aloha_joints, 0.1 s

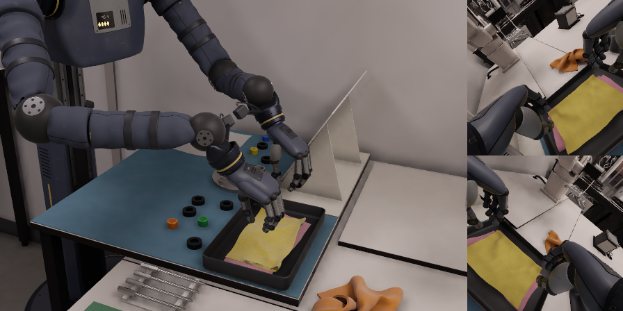R joints 49 27 -54 72 50 -53 13, 651 -132 113, -5 9 -99, 92 39 -1, 18, tips 15 31 124, 21 63 125, 4 63 126, -13 64 122, -27 65 109. L joints 37 10 -45 81 10 -73 47, 616 37 112, -1 -9 -100, -100 -3 1, 18, tips 15 -30 124, 21 -63 126, 4 -63 125, -13 -63 122, -28 -65 109. Torso joints 770. Base. Camera 1121 -927 670, -51 75 -41, 82 57 2
[0.651, 0.166, -0.779, 1.417, 0.175, -1.274, 0.820, 0.19, 0.015, -0.030, 0.124, 0.021, -0.063, 0.126, 0.004, -0.063, 0.125, -0.013, -0.063, 0.122, -0.028, -0.065, 0.109, 0.847, 0.477, -0.950, 1.264, 0.871, -0.931, 0.233, 0.18, 0.015, 0.031, 0.124, 0.021, 0.063, 0.125, 0.004, 0.063, 0.126, -0.013, 0.064, 0.122, -0.027, 0.065, 0.109, 0.770, 0.000, 0.000, 0.000]

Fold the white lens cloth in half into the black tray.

[0.647, 0.170, -0.782, 1.439, 0.166, -1.294, 0.825, 0.18, 0.015, -0.030, 0.125, 0.021, -0.062, 0.126, 0.004, -0.063, 0.125, -0.013, -0.063, 0.122, -0.028, -0.065, 0.109, 0.842, 0.488, -0.948, 1.286, 0.869, -0.936, 0.238, 0.19, 0.015, 0.031, 0.124, 0.021, 0.063, 0.126, 0.004, 0.064, 0.126, -0.013, 0.064, 0.122, -0.028, 0.065, 0.109, 0.770, 0.000, 0.000, 0.000]
